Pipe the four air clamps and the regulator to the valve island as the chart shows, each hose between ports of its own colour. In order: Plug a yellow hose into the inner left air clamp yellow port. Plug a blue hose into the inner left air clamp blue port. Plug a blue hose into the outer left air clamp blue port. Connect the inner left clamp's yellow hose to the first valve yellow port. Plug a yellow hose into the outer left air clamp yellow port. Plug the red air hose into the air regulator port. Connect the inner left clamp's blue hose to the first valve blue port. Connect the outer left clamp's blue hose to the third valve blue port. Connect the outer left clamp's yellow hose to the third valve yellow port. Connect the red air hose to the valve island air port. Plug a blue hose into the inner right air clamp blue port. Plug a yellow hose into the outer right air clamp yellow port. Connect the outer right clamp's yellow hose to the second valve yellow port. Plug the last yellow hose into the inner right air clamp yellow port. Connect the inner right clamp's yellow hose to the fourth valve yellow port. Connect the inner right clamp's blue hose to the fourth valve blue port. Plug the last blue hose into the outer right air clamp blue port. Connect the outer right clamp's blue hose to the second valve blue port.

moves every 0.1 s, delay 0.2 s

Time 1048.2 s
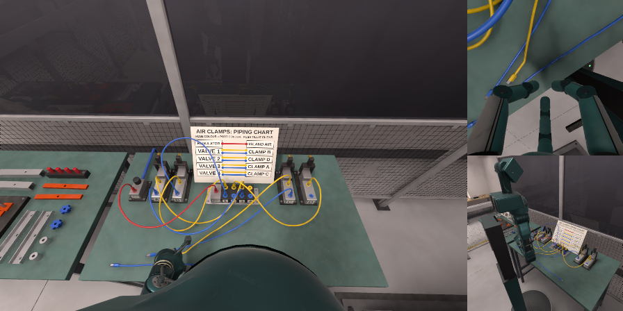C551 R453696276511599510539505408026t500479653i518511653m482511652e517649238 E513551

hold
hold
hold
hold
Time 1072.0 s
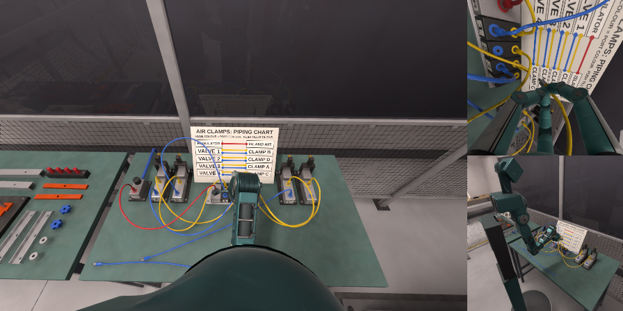C551 R515672355514564575528424559000t500500651i510506652m491505655e506648263 E513551

R508535504492495490500t500530476
R503528501495497495500m543475456
R500518500
R499509499
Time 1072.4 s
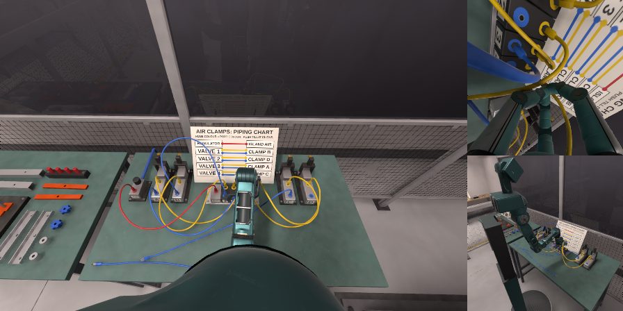C551 R522688358520571568507430571000t500501651i510506652m491505655e506646267 E513551

hold
hold
hold
hold
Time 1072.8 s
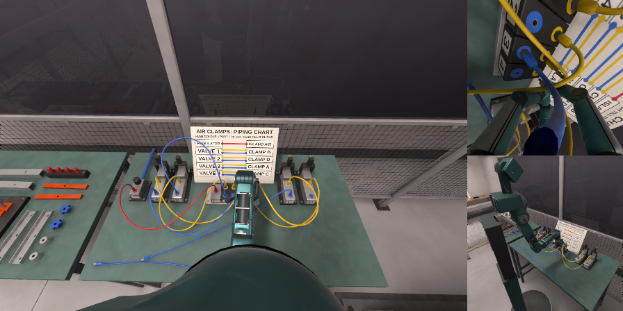C551 R522691358520572567506431572000t500501651i510506652m491505655e506646267 E513551

hold
Ri464479465
hold
hold
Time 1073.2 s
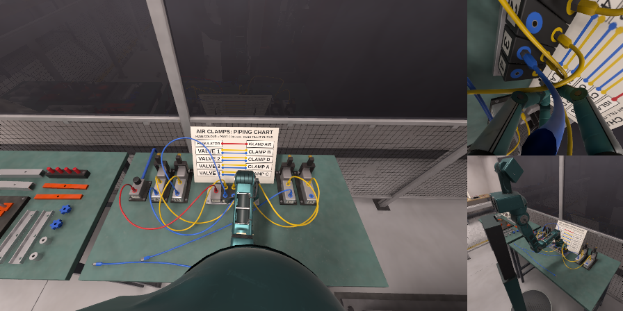C551 R522691358520572567506431572000t500501651i510506652m491505655e506646267 E513551

hold
hold
hold
hold
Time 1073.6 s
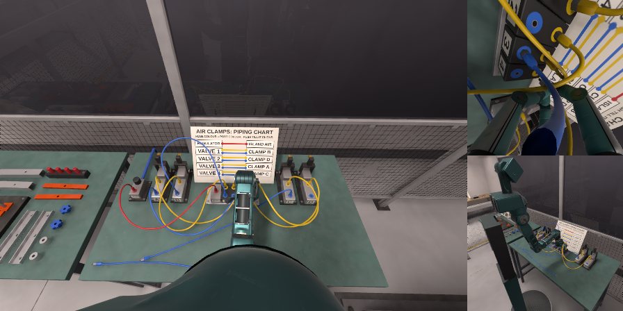C551 R522691358520572567506431572000t500501651i510506652m491505655e506646267 E513551

hold
hold
hold
hold
hold
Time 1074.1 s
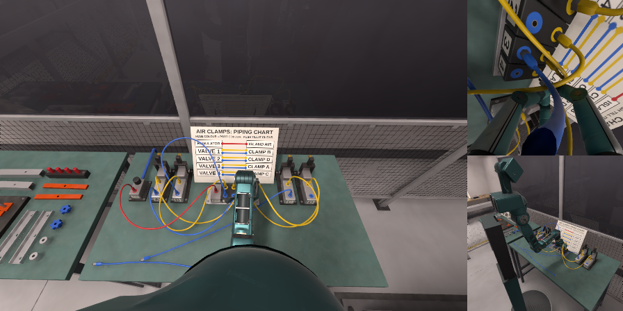C551 R522691358520572567506431572000t500501651i510506652m492505655e506646267 E513551

hold
hold
hold
hold
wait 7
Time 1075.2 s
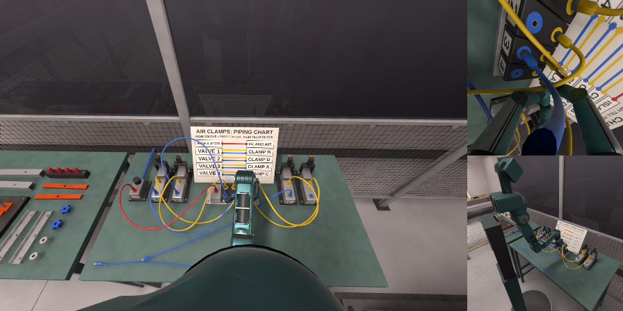C551 R522691358520572567506431572000t500501651i510505652m492505655e506646267 E513551

hold
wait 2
R500502500502501501500
R500505501503502501500i466480467
R500507500504503501500
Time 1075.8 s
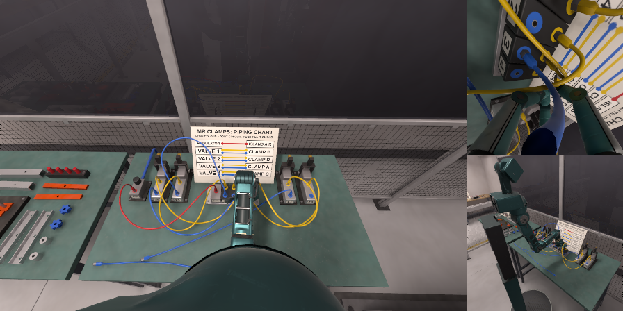C551 R522691358520571567507430571000t500501651i509505651m492505654e506647267 E513551

R499509499504503502500
R499510499
R500508500502501501500
R500507501501500500500
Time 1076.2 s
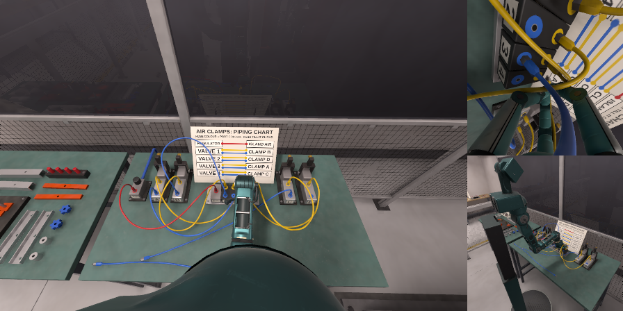C551 R521695359521568570511427567000t500501651i509505651m492505654e506647264 E513551

R500508500
R500506500
R500504500
hold
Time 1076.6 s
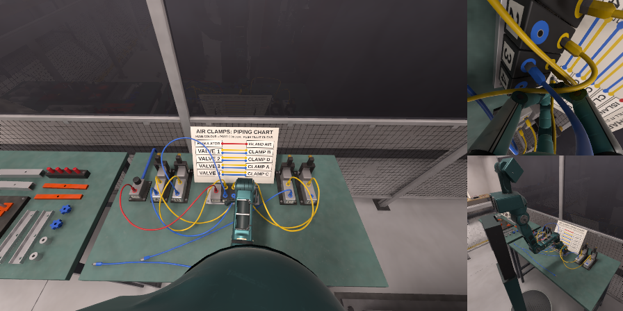C551 R521698358521568571511427567000t500501651i509505651m492505654e505647264 E513551

hold
hold
hold
hold
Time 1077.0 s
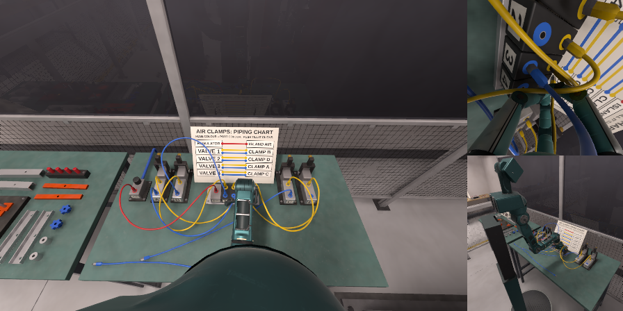C551 R521698359521568571511427567000t500501651i509505651m492505654e505647264 E513551

hold
R500501500
R500502500
R500502500
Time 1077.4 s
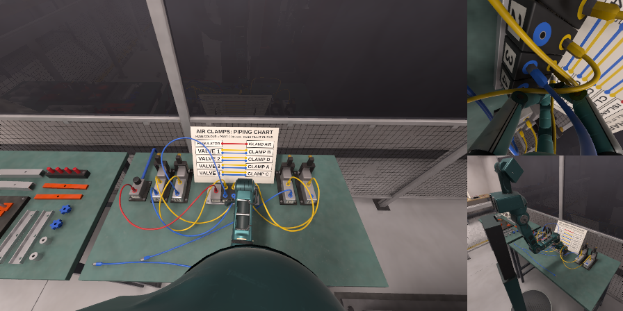C551 R521698359521568571511427567000t500501651i509505651m492505654e505647264 E513551

R500502500
hold
hold
hold
